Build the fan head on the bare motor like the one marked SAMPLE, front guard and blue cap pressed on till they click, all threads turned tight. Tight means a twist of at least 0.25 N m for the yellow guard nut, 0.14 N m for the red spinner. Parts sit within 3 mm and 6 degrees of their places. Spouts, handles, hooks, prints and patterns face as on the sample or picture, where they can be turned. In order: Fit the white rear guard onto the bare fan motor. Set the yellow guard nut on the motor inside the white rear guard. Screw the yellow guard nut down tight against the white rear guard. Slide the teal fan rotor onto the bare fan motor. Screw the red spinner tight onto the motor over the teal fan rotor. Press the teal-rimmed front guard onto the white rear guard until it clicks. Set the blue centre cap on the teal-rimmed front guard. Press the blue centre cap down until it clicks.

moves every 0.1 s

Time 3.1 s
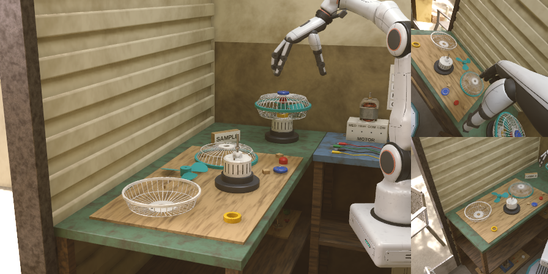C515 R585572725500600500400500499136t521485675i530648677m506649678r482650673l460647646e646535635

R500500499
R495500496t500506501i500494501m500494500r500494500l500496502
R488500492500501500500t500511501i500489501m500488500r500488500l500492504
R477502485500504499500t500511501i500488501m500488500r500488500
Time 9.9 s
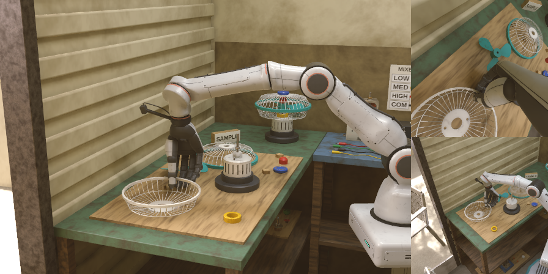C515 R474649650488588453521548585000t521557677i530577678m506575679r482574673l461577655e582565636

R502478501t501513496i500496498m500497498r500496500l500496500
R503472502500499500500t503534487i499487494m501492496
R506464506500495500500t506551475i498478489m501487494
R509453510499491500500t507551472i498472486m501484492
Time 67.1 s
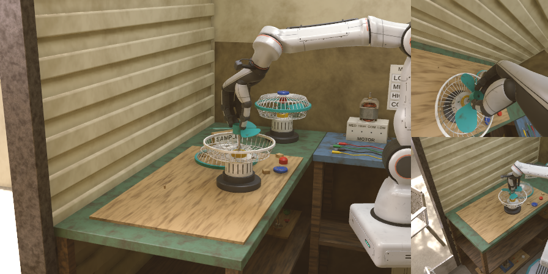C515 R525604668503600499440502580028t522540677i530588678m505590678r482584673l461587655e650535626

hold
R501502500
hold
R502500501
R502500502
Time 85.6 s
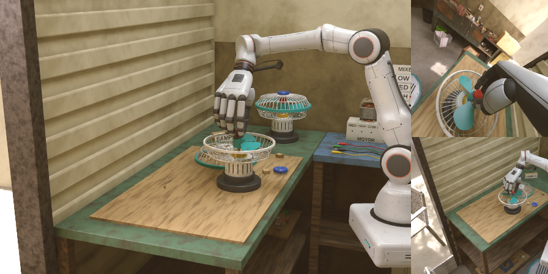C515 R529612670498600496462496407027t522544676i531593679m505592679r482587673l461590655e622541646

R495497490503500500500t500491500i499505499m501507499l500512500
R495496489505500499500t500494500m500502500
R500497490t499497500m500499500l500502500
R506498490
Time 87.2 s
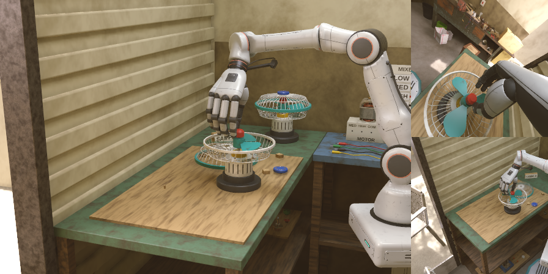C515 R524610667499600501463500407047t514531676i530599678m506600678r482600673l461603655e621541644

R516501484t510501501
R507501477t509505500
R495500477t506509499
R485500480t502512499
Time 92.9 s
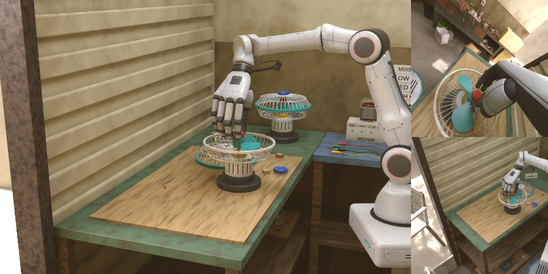C515 R527613669499600501463500407044t522534677i530599678m506600678r482600673l461603655e621541645

Rt499506500i500497501m500495500r500495500l500495500
R500499500t500506500i500496501m500495500r500495500
Rt500505500i500494500m500495500r500495500l500495500
Rt500505500i500493500m500495500r500495500l500494500
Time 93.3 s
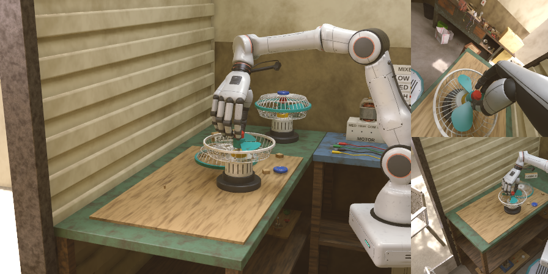C515 R527613669500600501462500407032t521540677i530594679m506593678r482594673l461597655e621541645

Rt500500499i500493500m500495500r500495500l500494500
Ri500493500m500495500r500495500l500494500
Ri500493500m500495500r500495500l500494500
Ri500498499m500495500r500495500l500494500
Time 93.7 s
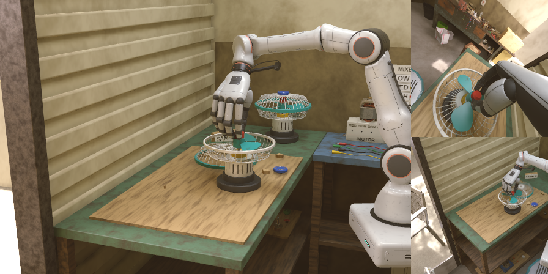C515 R527613669499600501462500407027t521539676i530587679m506587678r482588673l460589655e621541645

Rm500495500r500495500l500494500
Rm500495500r500495500l500494500
Rm500495500r500495500l501494500
Rt500500501m500494500r500495500l501494500
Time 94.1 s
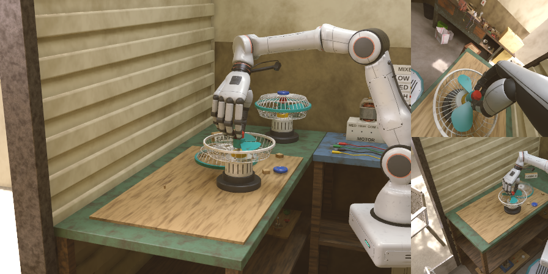C515 R527613669499600501462500407025t521539676i530588678m506582679r482581673l461582656e621541645

Rt500501500m500499499r500497500l500499499
Rt501512497i499494498m500498498
Rt502522494i499490497m500496497
R501499500500501500500t501520495
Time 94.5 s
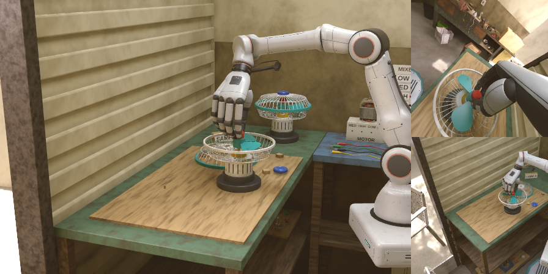C515 R527613669500600501462500407021t522542676i530587678m506581678r482579673l460582655e621541645

R501499499500508500500i499489497m500494498r500499500
R501499499500516500500l500499500
R501499499500525501500t502519495i499488497m501493498
R501499500501532501500t503522494i500487496m501493497
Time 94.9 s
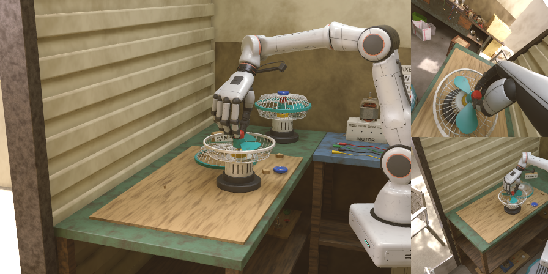C515 R527613669500600500437500422020t521542676i530586678m506581678r482578673l460581655e627539641

R501499500501535501500t503525493i499486496m501493497
R501499500500536501500t503526492i499485495m500492496
R501499500500536501500
R501499500501535501500
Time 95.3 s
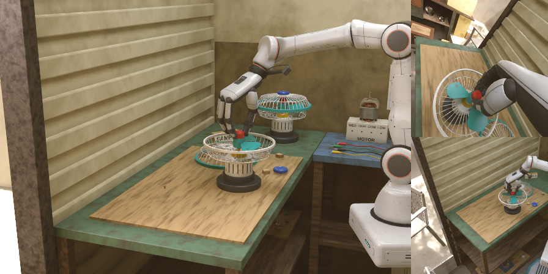C515 R527613670500600500406500465020t520542676i530586678m505581678r482578673l460581655e641536632

R501499499502527501500
R501499499501519501500
R500499500501516501500
R500499500501516500500
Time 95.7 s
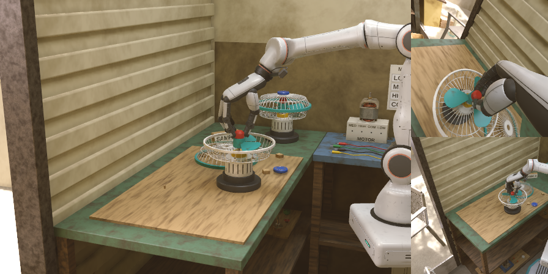C515 R527613670499600500400499495020t520542676i530586678m505581678r482578673l460581655e649535626

R500498499501515500500
R500498500501515500500
R501499500501515500500t506526492
R501499500501515500500
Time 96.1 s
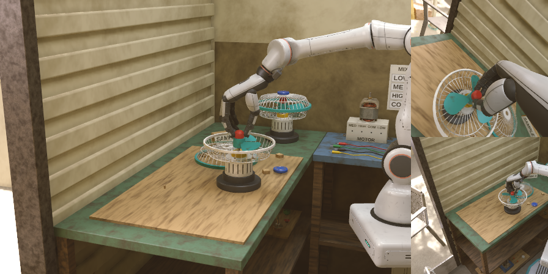C515 R527613670499600500401499517020t519543676i530586678m505581678r482578673l460581655e653535624

R501499500501515500500
R501499500500515500500
R501499500500515500500
R501499500500516499500
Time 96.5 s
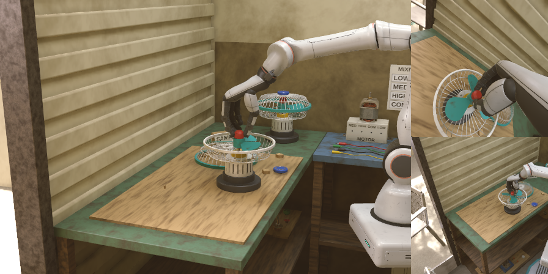C515 R527613670499600500407499536020t518543676i530586678m505582678r482578673l460581655e656535623

R501499500501516499500
R501499500501516500500t509525492m501490496
R501499501500516500500
R501499501500515499500
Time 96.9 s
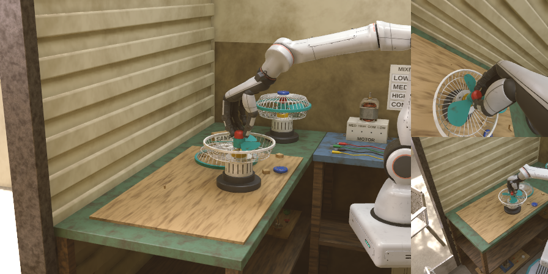C515 R527613670499600501419499559020t517543676i530586678m505582678r482578673l460581655e656535624

R500499500500511499500
R500499500500507500500t511526492
R501499500500500500500
Rt513526492
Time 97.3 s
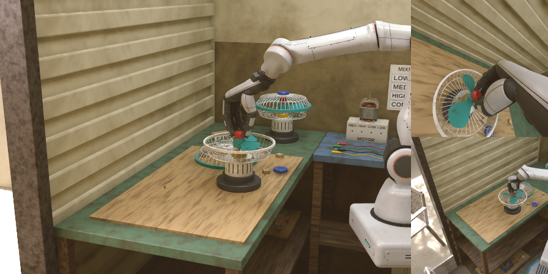C515 R527613670499600501423498563020t516543676i530585678m505582678r482578673l460581655e656535624

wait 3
Rt512522494i499488496m501491497
Rt505509498i499495499m500496499
R500498500t500499500i500501500m500501500
Rt500499500r500501500l500501500
R501497500t500499500i500502500m500502500r500503500l500503500
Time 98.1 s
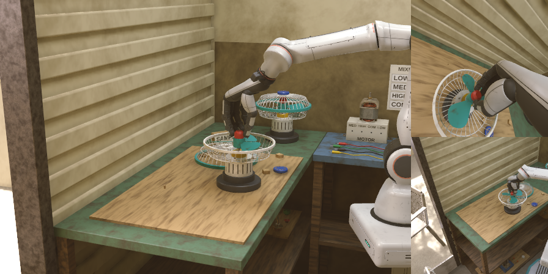C515 R527612670499600501422499563023t516541676i531587678m505583679r482579673l460581655e656535624

R501496500500500500500t501499500i500502500m500502500r500504500l500504500
R501491500t501496500i500504500m500505500r500506500l500506500
R500484501t503491500i500510499m500514499r500513500l501513500
R500476504t503487500i499515499m500518499r500520500l500517501
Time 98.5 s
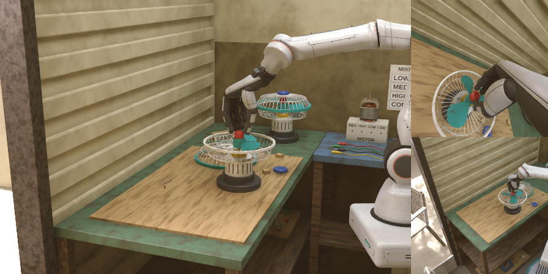C515 R527608670499600501422498563033t517537676i531592678m505590679r482586673l461588655e656535624

R499472511t503492500i499511500r500518500l500515501
R498476525500499500500t502497500l500512500
R496486539500498500500
R495499549500498499500t501501500
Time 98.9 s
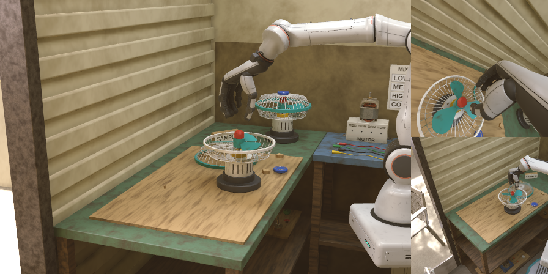C515 R526599680499600501421499562053t521529676i530603678m505604678r482604673l461606655e652535625

R494509556500498499500
R494518556500498500500
R495523554501497501500
R495528551501497501500
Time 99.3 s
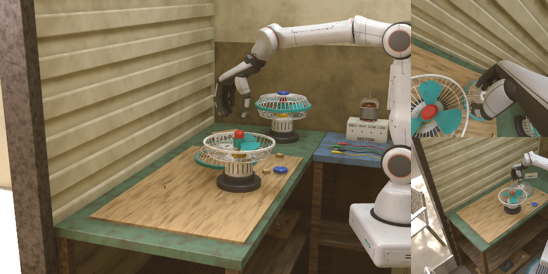C515 R523606704501600500419500558053t521529676i530603678m505604678r482604673l461607655e640536632

R495530550501498501500
R495533549501498501500
R496534546501498501500
R496534543
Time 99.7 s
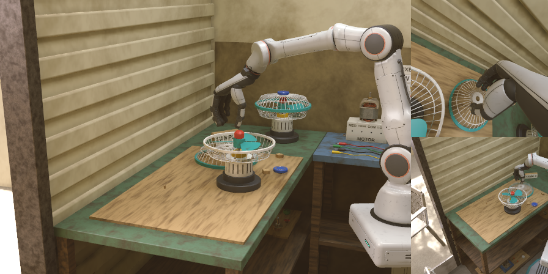C515 R521620725501600500416501555053t521529676i530603678m505604678r482604673l461607655e628539644

R497531537501499500500
R498524528
R498516518
R499507508
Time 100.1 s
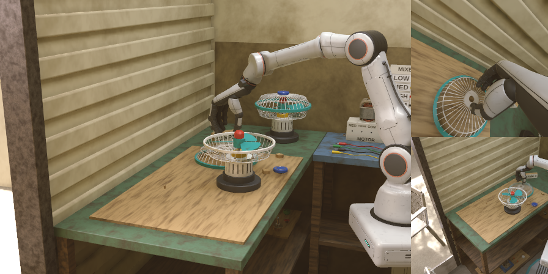C515 R519631738501600499416501554053t521529676i530603678m505604678r482604673l461607655e621544654

R500502501502500501500
R501499499
hold
hold
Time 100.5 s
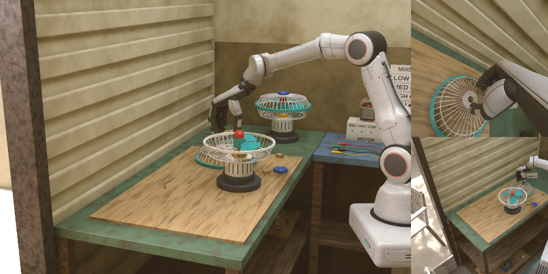C515 R519632739501600501416500554053t521529676i530603678m505604678r482604673l461607655e621544654

hold
hold
R500498498
hold
hold
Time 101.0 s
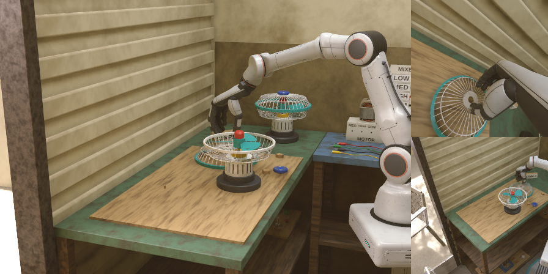C515 R519631739500600501416500554053t521529676i530603678m505604678r482604673l461607655e622544653

hold
R501507499
R501514499
R501517499
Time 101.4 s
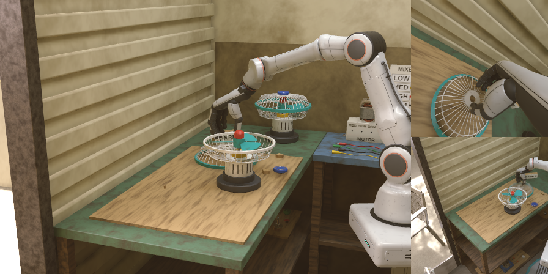C515 R519636739501600501416500554053t521529676i530603678m505604678r482604673l461607655e621544654

R500515499
R501513499
R501511499
hold
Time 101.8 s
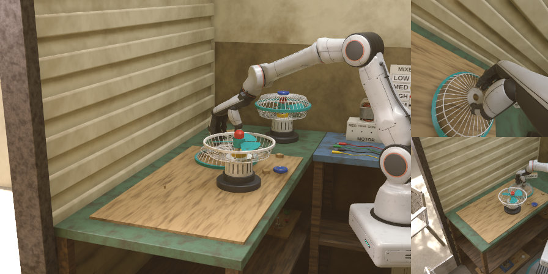C515 R519641739501600501416500554053t521529676i530603678m505604678r482604673l461607655e620545655

hold
R501500499
hold
Rm501500501
hold
Rt500502501i500497500m500498501r500497500l500497500
Rt500504500i500495500m500495500r500495500l500495500
Rt500504500i500495500m500495500r500495500l500495500
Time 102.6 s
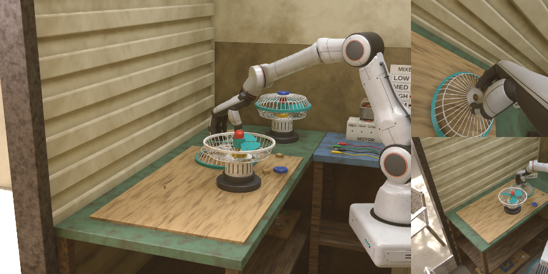C515 R519641739500600501416499554049t521531677i530600678m506602678r482601673l461604655e620545655

R501501499t500505500i500495500m500494500r500495500l500495500
Rt500504500i500495500m500494500r500495500l500495500
Rt500504500i500495500m500494499r500495500l500495500
Rt500505500i500495500m500493499r500495500l500495500
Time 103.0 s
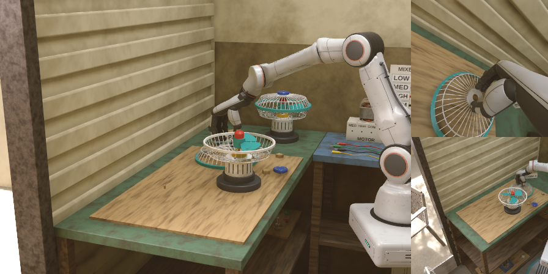C515 R519641739500600502416499554042t521534677i530595678m506599679r482596673l461599655e620545655

Rt500505500i500495500m500493499r500495500l500495500
Rt500501500i500495500r500495500l500495500
Ri500494500m500499500r500495500l500495500
Rt500507499i500497499m500498499
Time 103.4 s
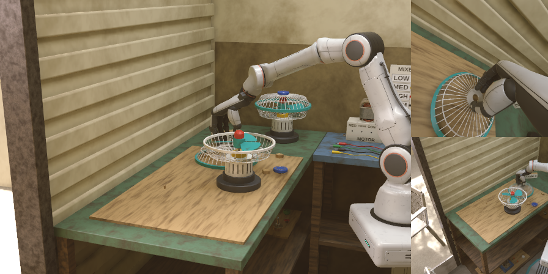C515 R519640739500600502416499554037t521534677i530591679m506595678r482589673l461592655e620545655

R502501498t501514497i500494498m500497499
Rt502521495i500491497m500495498
R501501499t502522495i500489497
hold
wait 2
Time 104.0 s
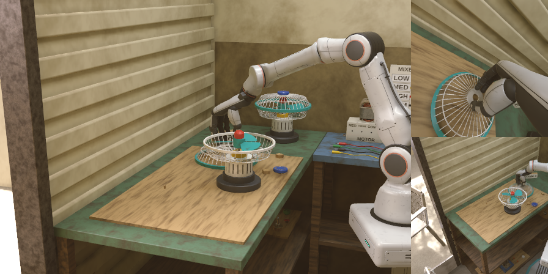C515 R519640739500600501416499554037t521536677i530592679m505596678r482587673l461590655e620545655

R501493499
R501485500
R500476503
R500470506
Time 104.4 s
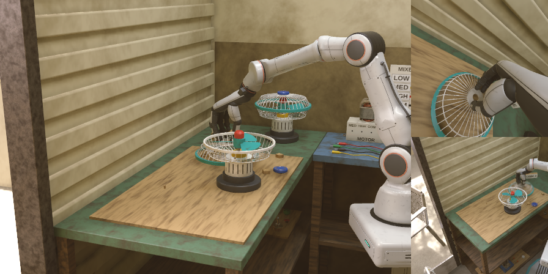C515 R519635739500600501416500554037t521536677i530592679m505596678r482587673l461590655e621544654

R500459507
R500449505500499500500
R501443497500498500500
R502442488
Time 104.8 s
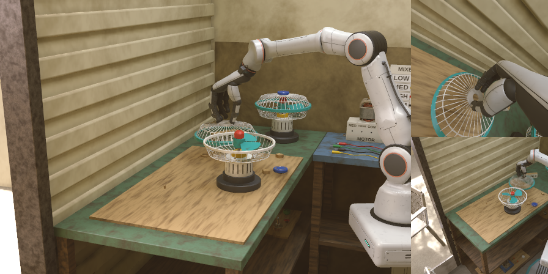C515 R519619741501600501415500553037t520536677i530592679m505596678r482587673l461590655e622543653

R503446477500499500500
R503449468500498500500
R504458460
R505465453499498499500
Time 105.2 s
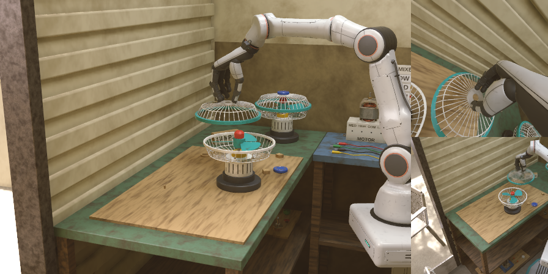C515 R520594729500600502414499551037t520536677i530592679m505596678r482587673l461590655e628540646

R506474447
R507481443499498500500
R507489443499498500500
R507494441499498499500
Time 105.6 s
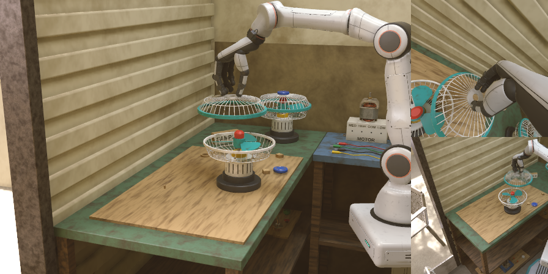C515 R522585705500600501413499549037t520536677i530592679m505596678r482587673l461590655e638536634

R507500442499498499500
R507505441499498500500
R506508447
R506509452499499499500
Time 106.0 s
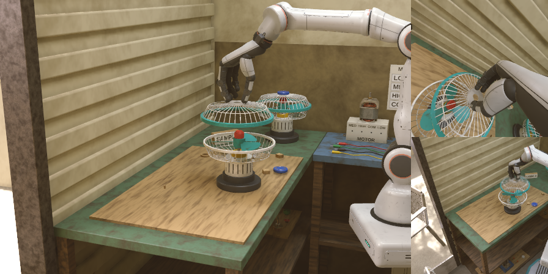C515 R525587680500600501412499547036t520536677i530592679m505596678r482587673l461590655e651535625

R504507464
R503505476
R501503489
hold
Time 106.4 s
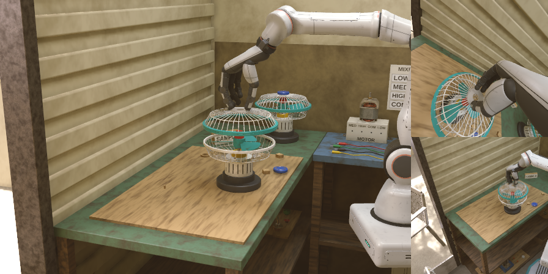C515 R527589669500600501412500547036t520536677i530592679m505596678r482587673l461590655e656535624

R500500500
hold
R501499500
hold
hold
